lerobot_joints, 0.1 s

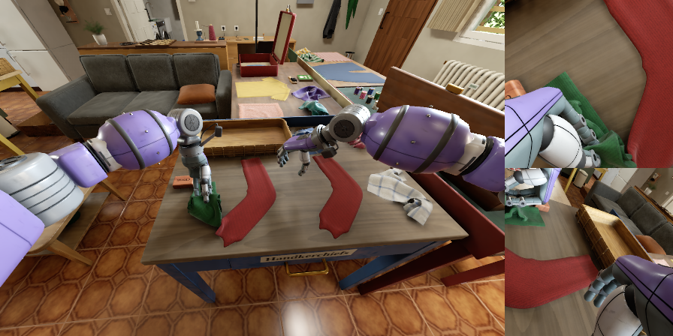R joints 104 55 -82 99 81 -50 -2, 562 -169 877, 0 0 -100, 70 71 0, 53, tips 15 13 124, 21 80 125, 4 81 125, -13 80 122. L joints 103 27 -81 70 92 -99 52, 479 101 853, -84 -12 -53, -52 -7 85, 1, tips 14 -36 125, 21 -52 126, 3 -53 126, -12 -47 122. Torso joints 386. Base. Head -5 45. Camera 181 -7 1268, 70 -6 -71, -9 -100 0
{"right_j1.pos": 103.6, "right_j2.pos": 54.6, "right_j3.pos": -81.9, "right_j4.pos": 98.7, "right_j5.pos": 81.2, "right_j6.pos": -49.6, "right_j7.pos": -1.9, "right_grip.pos": 55, "right_thumb_x.pos": 14.9, "right_thumb_y.pos": 12.8, "right_thumb_z.pos": 124.1, "right_index_x.pos": 21.2, "right_index_y.pos": 80.2, "right_index_z.pos": 125.5, "right_middle_x.pos": 3.7, "right_middle_y.pos": 80.7, "right_middle_z.pos": 124.9, "right_ring_x.pos": -12.5, "right_ring_y.pos": 80.5, "right_ring_z.pos": 121.7, "left_j1.pos": 103.4, "left_j2.pos": 26.6, "left_j3.pos": -81.4, "left_j4.pos": 69.9, "left_j5.pos": 92.5, "left_j6.pos": -99.3, "left_j7.pos": 51.8, "left_grip.pos": 1, "left_thumb_x.pos": 13.6, "left_thumb_y.pos": -36.0, "left_thumb_z.pos": 125.3, "left_index_x.pos": 21.2, "left_index_y.pos": -51.9, "left_index_z.pos": 126.0, "left_middle_x.pos": 3.3, "left_middle_y.pos": -52.7, "left_middle_z.pos": 125.8, "left_ring_x.pos": -12.5, "left_ring_y.pos": -47.1, "left_ring_z.pos": 122.0, "t1.pos": 386.2, "forward.pos": 0.0, "left.pos": 0.0, "turn_left.pos": 0.0, "pan.pos": -5.0, "tilt.pos": 45.0}

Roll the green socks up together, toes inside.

{"right_j1.pos": 103.6, "right_j2.pos": 54.7, "right_j3.pos": -81.9, "right_j4.pos": 98.7, "right_j5.pos": 81.2, "right_j6.pos": -49.6, "right_j7.pos": -1.9, "right_grip.pos": 55, "right_thumb_x.pos": 15.0, "right_thumb_y.pos": 12.8, "right_thumb_z.pos": 124.3, "right_index_x.pos": 21.4, "right_index_y.pos": 80.6, "right_index_z.pos": 125.7, "right_middle_x.pos": 3.8, "right_middle_y.pos": 81.1, "right_middle_z.pos": 124.7, "right_ring_x.pos": -12.5, "right_ring_y.pos": 80.5, "right_ring_z.pos": 121.6, "left_j1.pos": 103.0, "left_j2.pos": 25.3, "left_j3.pos": -81.2, "left_j4.pos": 65.9, "left_j5.pos": 93.2, "left_j6.pos": -99.8, "left_j7.pos": 51.0, "left_grip.pos": 0, "left_thumb_x.pos": 17.0, "left_thumb_y.pos": -57.8, "left_thumb_z.pos": 116.9, "left_index_x.pos": 19.8, "left_index_y.pos": -39.2, "left_index_z.pos": 120.8, "left_middle_x.pos": 4.6, "left_middle_y.pos": -46.2, "left_middle_z.pos": 122.2, "left_ring_x.pos": -12.9, "left_ring_y.pos": -47.6, "left_ring_z.pos": 121.2, "t1.pos": 386.2, "forward.pos": 0.0, "left.pos": 0.1, "turn_left.pos": 0.0, "pan.pos": -5.0, "tilt.pos": 45.2}
